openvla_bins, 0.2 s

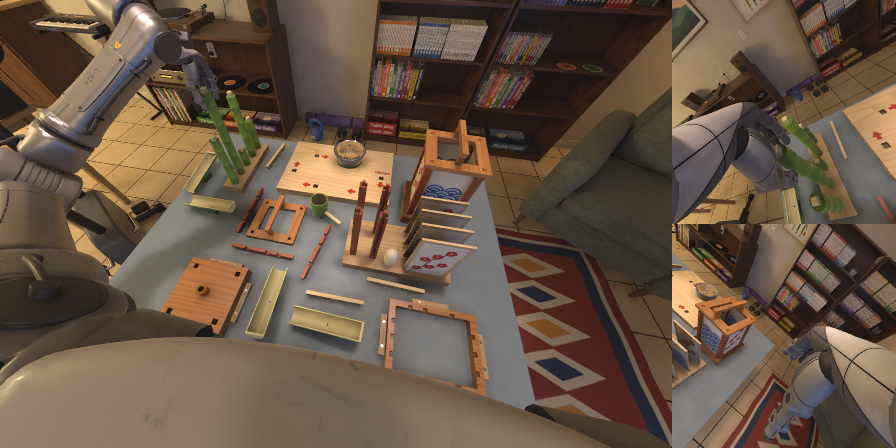R 516 -98 290, 0 57 82, 3 -82 57, 104, tips 9 -10 133, 25 112 135, 6 113 135, -11 113 131. L -348 -341 617, 0 57 82, -2 82 -57, 41, tips 14 -22 134, 25 -79 135, 6 -79 135, -11 -80 131. Base. Head 12 55. Camera 599, 0 -57 -82

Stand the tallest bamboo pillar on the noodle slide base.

128 128 128 128 128 128 255 128 128 128 128 128 128 128 128 128 128 128 128 128 132 134 128 128 128 84 128 127 128 128 130 128 128 130 128 128 130 128 128 128 128 128 128
